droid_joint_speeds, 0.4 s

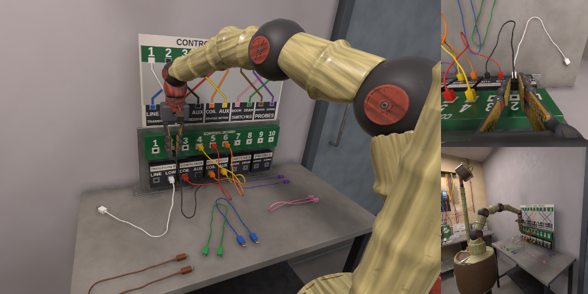R joints -21 28 40 42 -1 66 14, 737 275 217, 7 1 -100, -13 99 0, 18. Torso joints 266. Base. Camera -116 371 612, 87 -28 -40, -27 -96 8

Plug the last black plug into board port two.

[0.01, 0.07, 0.01, -0.14, 0.00, 0.12, 0.03, 1.00, 0.000, 0.000, 0.000, 0.000]
